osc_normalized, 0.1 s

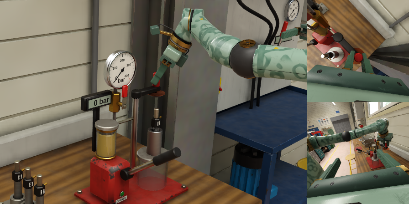R 397 -53 1310, 11 99 -7, 99 -11 1, 110. L 690 266 1167, 39 25 -89, 55 -84 0, 22. Camera -306 1375 1634, 63 -70 -34, -73 -69 6

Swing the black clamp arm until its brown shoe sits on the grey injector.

[-0.004, 0.002, 0.000, 0.000, 0.000, 0.001, -1.00, -0.046, 0.017, 0.001, -0.004, 0.008, -0.114, 1.00]
